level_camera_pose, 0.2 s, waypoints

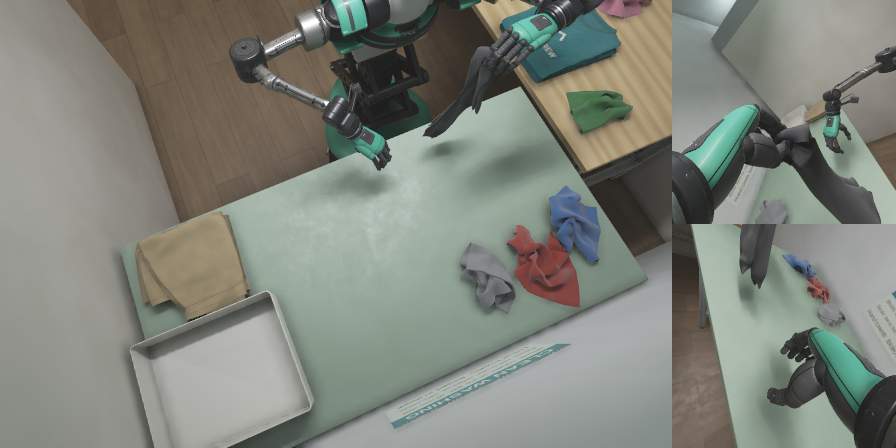R 84 1104 553, 0 100 1, 93 0 -37, 60, tips 15 9 124, 21 84 126, 4 84 125, -12 85 122, -27 87 109. L 354 802 636, -48 83 -29, 70 56 44, 0, tips 17 -48 120, 21 -63 126, 4 -60 125, -12 -54 122, -27 -56 109. Base. Camera 1206, -2 96 29, 100 2 0
R521776388500600501593500463060t500500500i500500500m500500500r500500500l500500500 L589700409452583471570556544000t500500500i500500500m500500500r500500500l500500500 B500500500

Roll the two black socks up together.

Rl500499500 Lt501480489i499522491m500508496
